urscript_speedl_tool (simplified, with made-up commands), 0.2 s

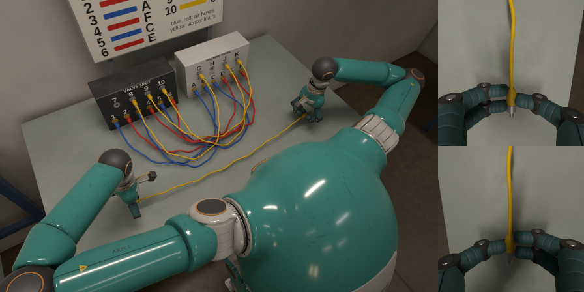R 338 803 677, 2 100 4, -64 -2 77, 7, tips 0 -13 128, 12 10 130, -12 11 130. L -227 799 328, -4 100 1, 41 2 -91, 7, tips 0 13 129, 12 -11 131, -12 -11 131. Base. Camera 850, 2 83 56, 100 -3 0

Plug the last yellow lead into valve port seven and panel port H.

right: speedl(in_tool([-0.010, -0.005, -0.188, 0.03, 0.00, -0.04]), a=5)
right: rq_move(255)
right: set_thumb([0.000, 0.000, 0.000])
right: set_index([0.000, 0.000, 0.000])
right: set_middle([0.000, 0.000, 0.000])
left: speedl(in_tool([-0.003, -0.001, -0.169, -0.03, -0.01, 0.07]), a=5)
left: rq_move(255)
left: set_thumb([0.000, 0.000, 0.000])
left: set_index([0.000, 0.000, 0.000])
left: set_middle([0.000, 0.000, 0.000])
set_base([0.000, 0.000, 0.00])
